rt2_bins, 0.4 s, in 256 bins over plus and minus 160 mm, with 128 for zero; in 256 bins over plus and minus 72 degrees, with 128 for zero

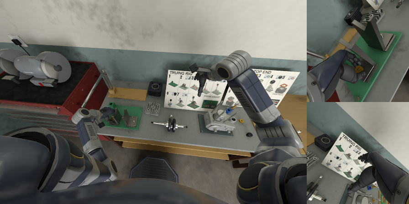R 509 -187 328, 0 0 -100, 100 0 0, 96, tips 15 -12 123, 21 106 124, 4 106 125, -13 107 122, -28 104 102. L 398 341 40, 0 -1 -100, -88 47 -1, 23, tips 23 -28 124, 23 -66 125, 5 -66 125, -10 -43 56, -22 -42 51. Base. Camera 104 7 730, 56 6 -82, 11 -99 0

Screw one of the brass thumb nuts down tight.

0 128 128 128 128 128 128 0 128 128 128 128 128 128 128 128 128 128 128 128 128 128 128 128 129 129 128 128 130 146 123 135 129 128 123 128 129 120 128 128 129 131 128 129 131 128 128 128
